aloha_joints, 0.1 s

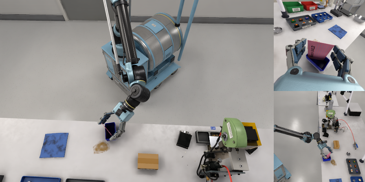R joints -60 22 123 -56 67 -104, 795 558 99, 85 -4 -53, -5 -100 -1, 94. Camera 839 851 938, -32 -37 -87, -74 67 -2
[-1.053, 0.377, 2.152, -0.972, 1.169, -1.817, 0.78]

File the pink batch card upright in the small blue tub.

[-1.074, 0.351, 2.132, -0.976, 1.186, -1.805, 0.85]
